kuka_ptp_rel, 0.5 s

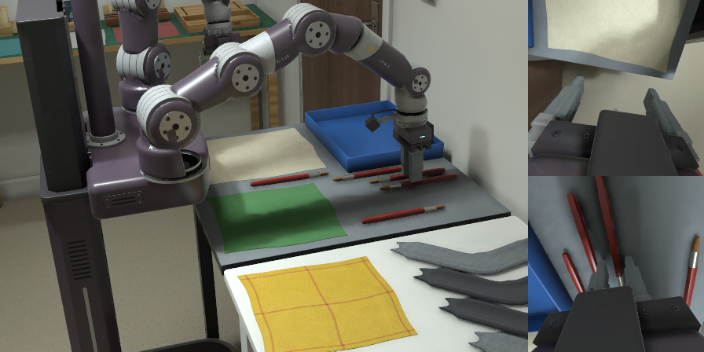R joints -6 64 -8 72 0 49 6, 600 -135 33, 5 0 -100, 0 -100 0, 28. L joints 43 0 28 114 14 50 -143, 282 337 145, 0 -26 -97, -100 0 0, 94. Torso joints 642. Base. Camera -84 -1514 766, 22 87 -43, 96 -26 -5

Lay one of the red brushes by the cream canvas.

R: PTP_REL {A1 0.14, A2 1.12, A3 0.55, A4 -0.46, A5 0.01, A6 -1.22, A7 -0.15}
